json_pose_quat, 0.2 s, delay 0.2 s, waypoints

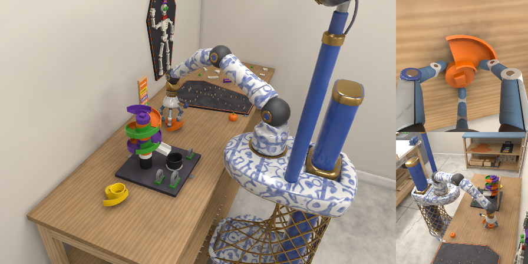R 602 -179 21, -1 15 -99, 61 78 11, 72, tips 0 -43 146, 39 23 147, -38 22 147. Base. Camera -28 1091 999, 28 -75 -59, -93 -38 5
{"arm": {"position": [0.602, -0.179, 0.021], "rotation": [0.028, -0.322, -0.944, -0.070], "gripper": 0.072, "thumb": [0.000, -0.043, 0.146], "index": [0.039, 0.023, 0.147], "middle": [-0.038, 0.022, 0.147]}, "base": [0.000, 0.000, 0.000]}

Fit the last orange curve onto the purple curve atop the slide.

{"arm": {"position": [0.602, -0.179, 0.020], "rotation": [0.031, -0.327, -0.942, -0.068], "gripper": 0.057, "thumb": [0.000, -0.035, 0.146], "index": [0.032, 0.018, 0.147], "middle": [-0.031, 0.019, 0.147]}}
